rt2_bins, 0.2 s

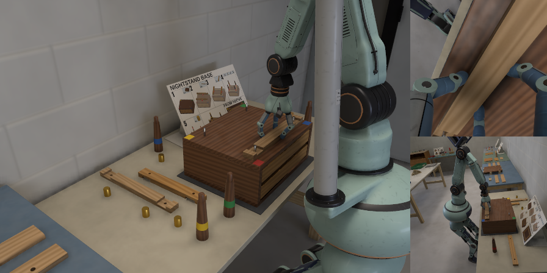R 273 -11 178, 1 -1 -100, 96 29 0, 66, tips 0 -25 147, 43 25 146, -42 25 146. Base. Camera -499 819 752, 73 -50 -47, -57 -82 -1

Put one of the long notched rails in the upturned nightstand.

0 128 128 128 128 128 128 79 128 92 136 149 150 129 105 151 130 128 128 128
